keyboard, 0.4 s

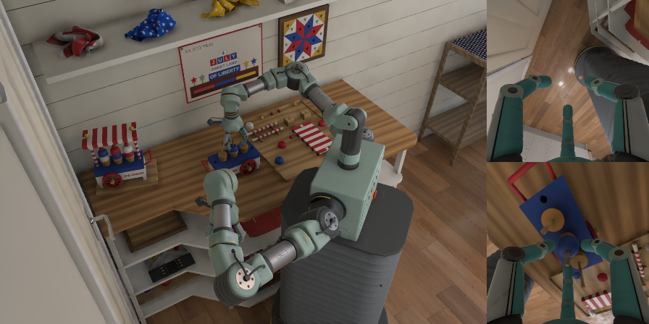R -100 1236 1444, -2 100 0, 52 1 86, 48, tips 0 -32 146, 28 16 146, -27 16 146. L -103 1117 858, 0 100 0, 1 0 100, 60, tips 0 38 147, 33 -18 146, -33 -19 147. Base. Camera 1395, -3 68 73, 100 4 0

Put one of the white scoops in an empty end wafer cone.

R> d32 r27 w8 z7 thumb 0 -4 0 index 3 2 0 middle -3 2 0
